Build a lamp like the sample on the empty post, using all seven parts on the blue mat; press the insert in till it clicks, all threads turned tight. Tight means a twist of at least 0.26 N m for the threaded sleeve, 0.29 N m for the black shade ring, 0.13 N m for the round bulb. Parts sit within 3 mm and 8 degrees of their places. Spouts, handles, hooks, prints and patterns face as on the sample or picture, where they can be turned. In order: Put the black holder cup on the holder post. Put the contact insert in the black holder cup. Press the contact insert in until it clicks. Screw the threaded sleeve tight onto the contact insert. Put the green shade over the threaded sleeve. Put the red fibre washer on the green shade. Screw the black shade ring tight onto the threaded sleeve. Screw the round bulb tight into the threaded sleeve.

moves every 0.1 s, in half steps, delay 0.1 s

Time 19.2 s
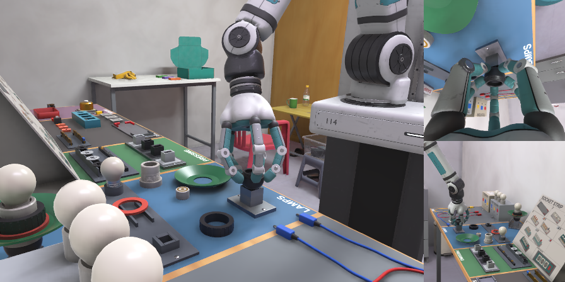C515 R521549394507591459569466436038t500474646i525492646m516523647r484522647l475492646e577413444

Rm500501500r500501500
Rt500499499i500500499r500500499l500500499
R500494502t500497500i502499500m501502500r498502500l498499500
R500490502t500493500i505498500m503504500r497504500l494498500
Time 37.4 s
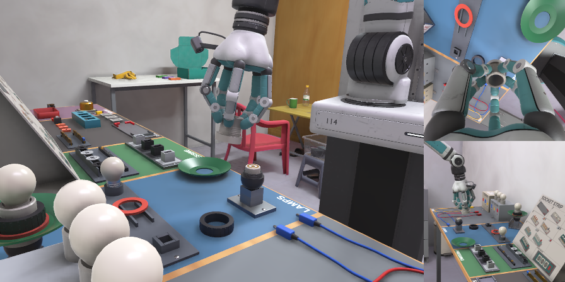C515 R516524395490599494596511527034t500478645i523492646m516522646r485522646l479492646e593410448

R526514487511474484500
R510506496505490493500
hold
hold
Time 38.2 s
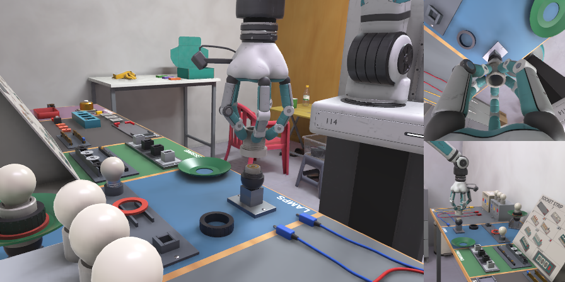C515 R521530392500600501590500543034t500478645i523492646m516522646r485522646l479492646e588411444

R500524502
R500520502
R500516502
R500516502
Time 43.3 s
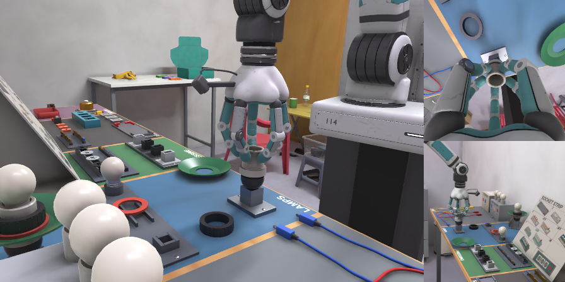C515 R521537392500600500555500584041t500475645i526492646m518525646r483524646l476491646e585412442

R501498504500406500500t500494501i504498501m502503501r497503500l494499501
R501500504500396500500r499500500
R501500504500394500500m499499501r501499501
R501500504500394500500m499498500
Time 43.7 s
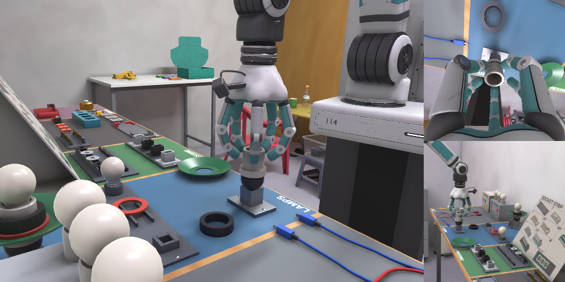C515 R521537393500600500489500599052t500468646i532490647m521529647r480528646l469490647e585412442

R501498504500396500500
R500498502500396500500
R500498502500394500500t500499500
R500498502500394500500
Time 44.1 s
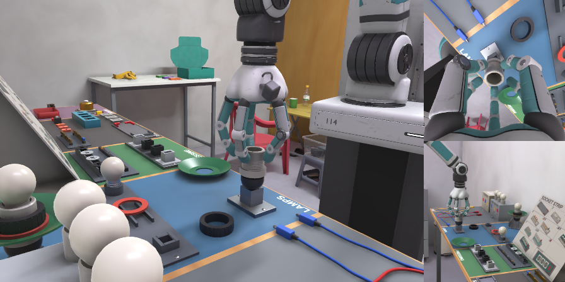C515 R522537393500600500422500563051t500467646i531489647m520527647r481527647l469490647e585412442

R500498502500394500500
R500500502500394500500
R500500502500394500500
R500500502500394500500
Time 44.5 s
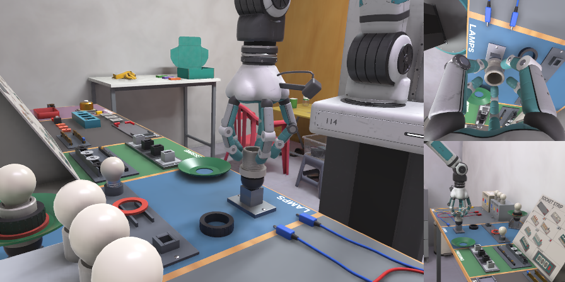C515 R522537393500600500401500490051t500467646i531489647m520527647r481527647l469490647e585412442

R500498502500394500500
R500498502500394500500
R500498502500394500500
R500498502500394500500
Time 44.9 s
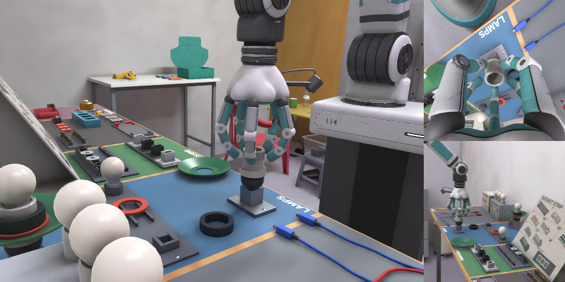C515 R522537393500600500437500422051t500467646i531489647m520527647r481527647l469490647e585412442

R500498502500394500500
R500500502500394500500
R500500502500394500500
R500498502500394500500
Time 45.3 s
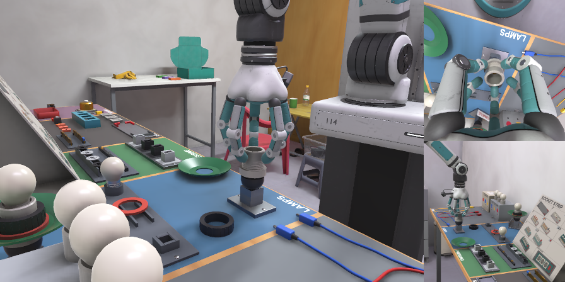C515 R522537393500600500510500401051t500467646i531489647m520527647r481527647l469490647e585412442

R500498502500398500500
R500498502500412500500
R500500502500430500500
R500500502500460502500
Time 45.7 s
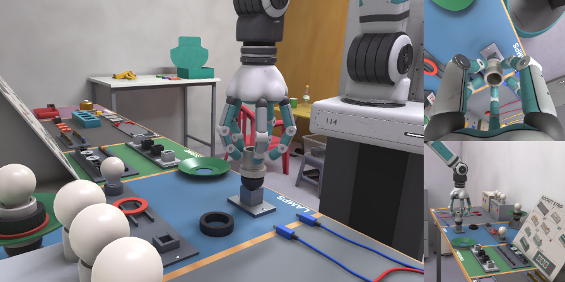C515 R522537393500600500571500430051t500467646i531489647m520527647r481527647l469490647e585412442

hold
R500498502
hold
Rt500501500i498501500m499498500r501498500l502501500
Rt500504500i495502500m497496500r503495500l505502500
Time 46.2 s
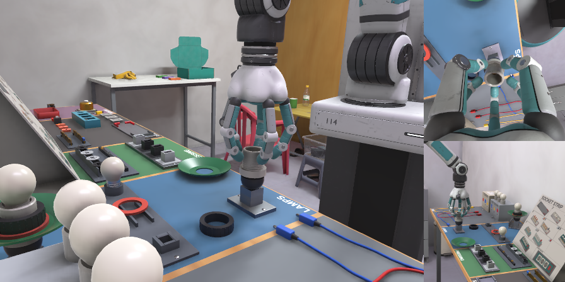C515 R522537393500600500579500438051t500467646i531490647m520527647r481527647l469490647e585412442

R500500502m497496500
Rt500504500i495502500m497496500r503495500l505502500
Rt500504500i495502500m497496500r503495500l505502500
R500500502t500504500i495502500m497496500r503496500l505502500
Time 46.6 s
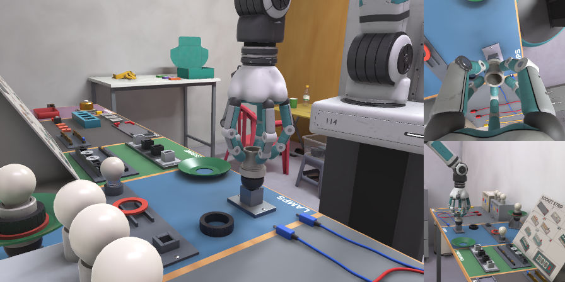C515 R522537393500600500579500438041t500471646i526491647m517523647r484522647l474492647e585412442

R500502502500504500500t500504501i495502500m497496500r501499500l501500500
R500502502500524500500t500504500i500500499m499499499
R500502502500548500500t500506497i489503495m494492495r507490495l512503495
R500502502500574500500t500512493i480507489m488483489r513481488l522507488
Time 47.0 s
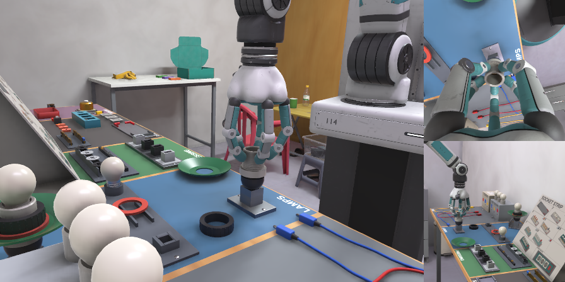C515 R522537393500600500571501430037t500474647i525492647m516521647r484522647l474492647e585412442

R500502502500596500500t500518489i472509483m483477483r518475482l529509482
R500500502498604500500i473509484m483478485r516476483l528509483
R501500504498606500500t500517491i474509484m484479485
R500500502500606500500l527508484
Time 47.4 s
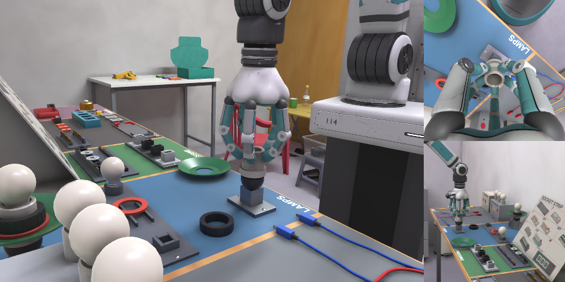C515 R522537393499600500510500400033t500475645i523492646m515519646r486520646l476493646e585412442

R500500502500606498500
R500500502500606500500
R500500502500606500500
R500500502500606500500
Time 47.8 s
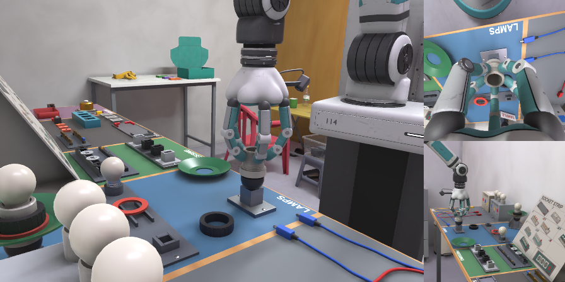C515 R522538393500600500437500423033t500475646i523492646m515519646r486520646l476493646e585412442

R500500502500606500500
R500500502500606500500i474510484m483480485r515476484
R500500502498606500500
R501500504498606500500
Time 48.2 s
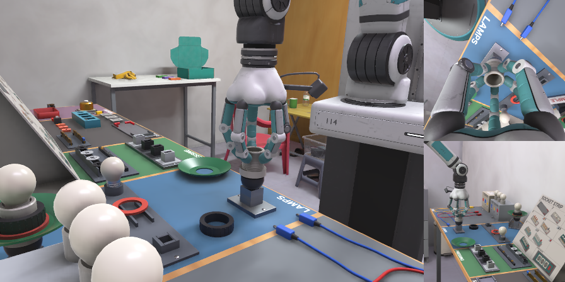C515 R522538393500600500401500490033t500475646i523492646m515519646r486520646l476493646e585412442

R501500504500606500500
R500500502500606500500
R500500502500606500500
R500500502500606500500
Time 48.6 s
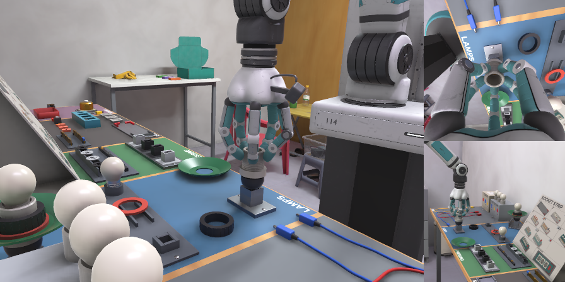C515 R522538393500600500422500563033t500475646i523493646m514520646r486520646l476493646e585412442

R500500502500606500500
R500500502500606500500
R500500502500606500500
R500500502500606500500
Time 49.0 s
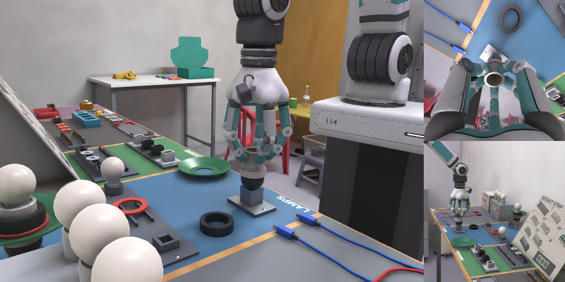C515 R522538393500600500489500599033t500475646i523493646m514520646r486520646l476493646e584412442

R500500502500604500500
R500500502500590500500
R500500502500570500500
R500500502500540500500
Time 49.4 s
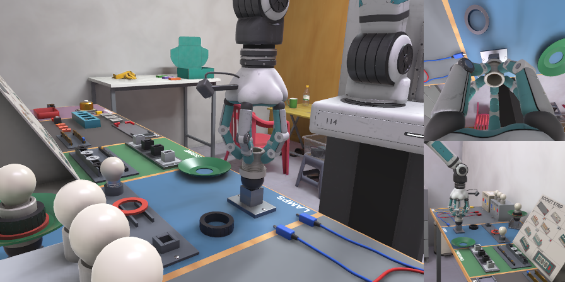C515 R522538393500600500556500583033t500475646i523493646m514520646r486520646l476493646e584412442

hold
hold
hold
Rt500509496i486505493m491489494r508487493l515504493
R500498502t500501500i499500500m500499500r501500500l501500500
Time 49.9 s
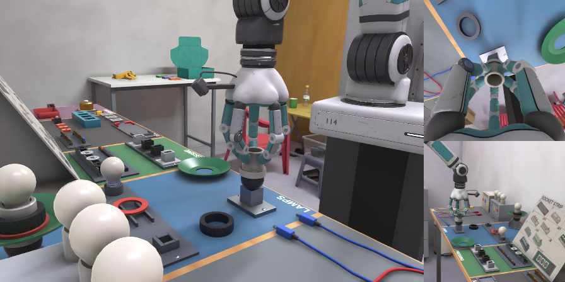C515 R522538393500600500565500576033t500475646i523493646m514520646r485520647l476493646e584412442

R500496502t500499500i501500500m500501500r500501500l499500500
hold
R500496502t500499499i500500499m500500499r500500499l500500499
R500496502500496500500i501500499m500500499r500500499l500500499
R500496502500476500500t500495499i505498499m503504499r497503499l496499499
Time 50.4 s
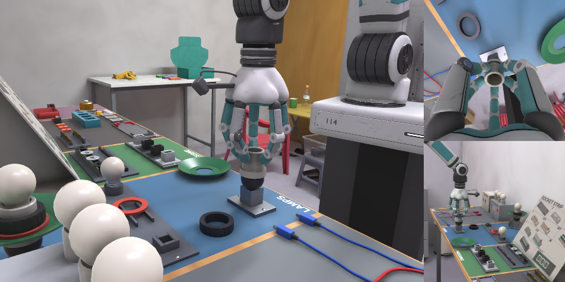C515 R522537393500600500564500576038t500473646i525492646m516522646r484522647l474492647e585412442

R500496502500452500500t500494501i507497500m504506500r495506500l493497500
R500498502500426500500i506498500r496505500l494498500
R500500502500406500500i503499501m502503501l497499500
R500500502498396500500r500501500
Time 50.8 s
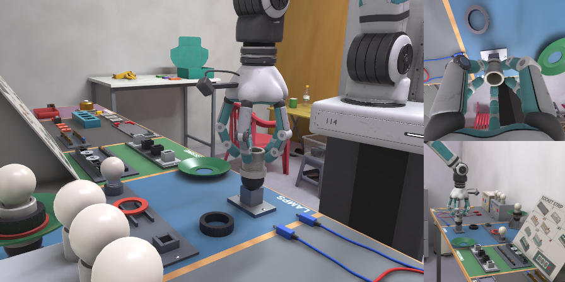C515 R522537393500600500528499596050t500467646i531490646m519527646r480527646l468490646e585412442

R500498502498394500500
R500498502500394500500
R500498502500394500500
R500498502500394500500
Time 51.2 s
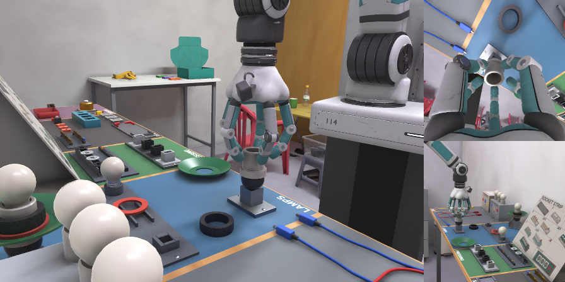C515 R522537393500600500452500588051t500467647i532490647m520527647r481527646l468490646e585412442

R500498502500394500500
R500500502500394500500
R500500502500394500500
R500500502500394500500
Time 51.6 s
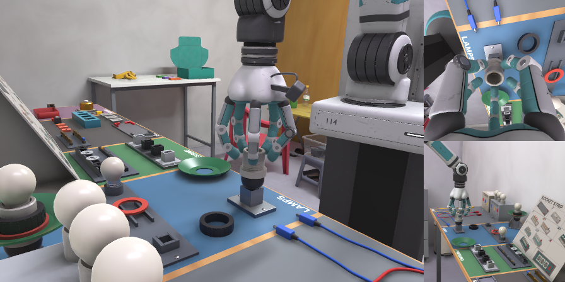C515 R522537393500600500402500519051t500467647i532490647m520527647r481527646l468490646e585412442

R500498502500394500500
R500498502500394500500
R500498502500396500500
R500498502500396500500
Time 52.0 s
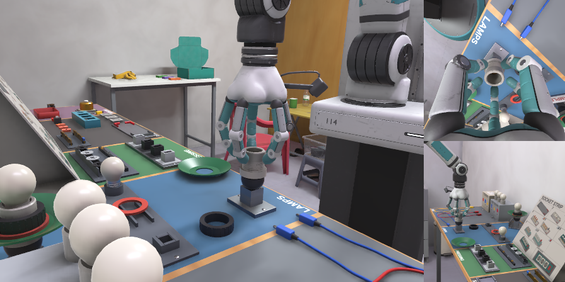C515 R522537393500600500417500444051t500467647i532490647m520527647r481527646l468490646e585412442

R498498502500394500500
R498500502500394500500
R500500502500394500500
R500498502500394500500
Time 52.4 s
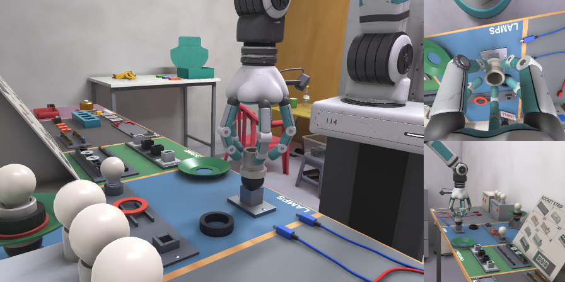C515 R522537393500600500471500404051t500467647i532490647m520527647r481527646l468490646e585412442

R500498502500394500500
R500498502500394500500
R500498502500396500500
R500498502500412500500
